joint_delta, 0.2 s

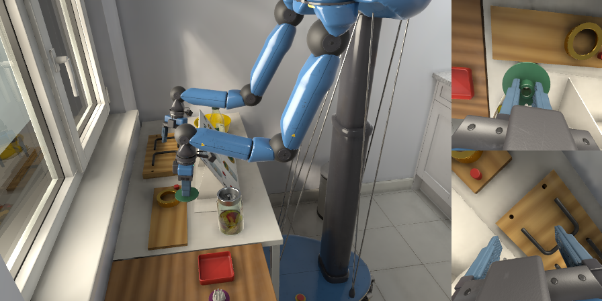R joints 12 19 79 13 -88 -71, 590 -271 140, 21 19 -96, 86 -51 9, 94. L joints -9 13 94 0 -101 4, 529 147 167, 11 -2 -99, -9 -100 1, 25. Torso joints 795. Base. Camera 444 1197 925, -5 -86 -50, -99 10 -6

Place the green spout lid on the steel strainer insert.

R433529448476496513500 L505442622497437505494 B500500500
